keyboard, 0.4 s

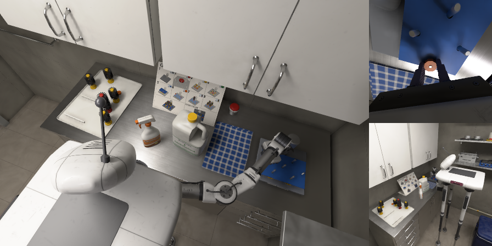R 464 1063 436, -1 100 0, 20 0 -98, 28. Base. Camera 1124, 2 85 53, 100 -3 0

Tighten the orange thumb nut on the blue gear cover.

> z15
